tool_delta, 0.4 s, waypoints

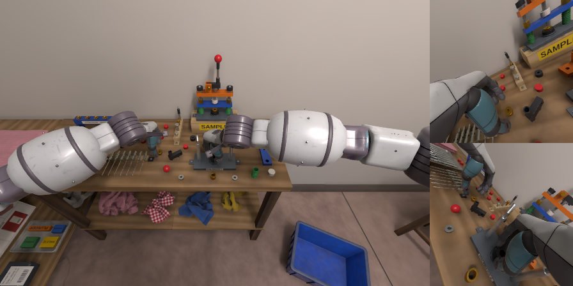R -3 574 479, 2 100 3, -49 -1 87, 28, tips 21 34 153, 34 79 154, 9 85 154. L -251 564 522, 0 100 5, 17 5 -98, 50, tips 22 -23 153, 34 -93 154, 9 -93 154. Base. Head 0 46. Camera 619, 0 72 69, 100 0 0

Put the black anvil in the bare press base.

R500500505500500500485t501515496i499492498m500493497 L500500500500500500501t500501500i500501500m500501500 B500500500
